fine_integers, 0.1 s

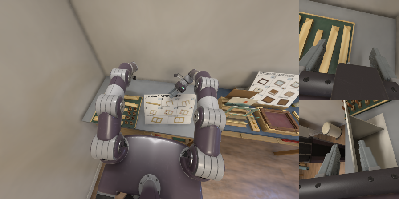R 504 -80 263, -46 63 -62, 86 14 -49, 40. L 595 384 264, -2 71 -70, 100 2 -1, 94. Base. Camera 16 11 899, 55 8 -83, 15 -99 0
50374,-7990,26278,-16304,-15477,-1356,4039,59451,38440,26441,-17374,-17561,-7154,9400,0,0,0

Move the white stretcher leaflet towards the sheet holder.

50329,-8000,26286,-16309,-15486,-1353,40,59443,38438,26448,-17373,-17560,-7159,9400,-10,6,1
